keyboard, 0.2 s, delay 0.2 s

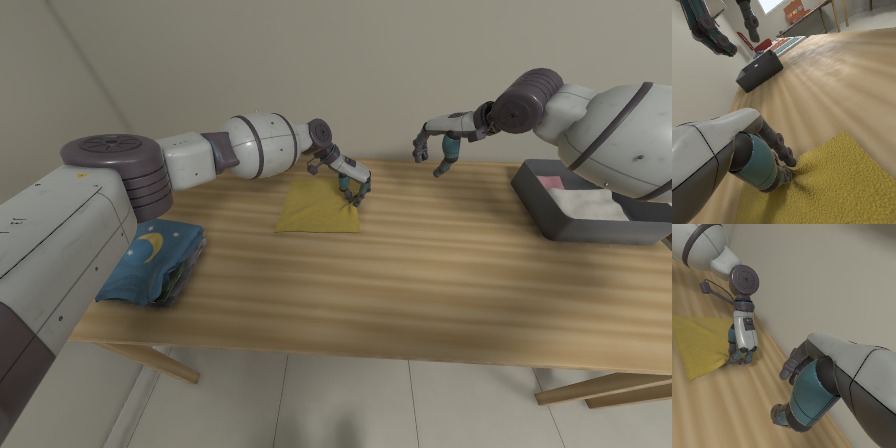R 250 400 566, -4 99 11, -50 -11 86, 44, tips 21 26 153, 30 90 154, 6 91 154. L 63 586 625, 6 100 0, -100 6 1, 0, tips 19 -47 153, 35 -62 154, 5 -65 154. Base. Head 0 49. Camera 1394, 0 75 66, 100 0 0

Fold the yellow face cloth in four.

L> d2 j1 z32 thumb 0 16 2 index 0 -16 0 middle 0 -8 -1
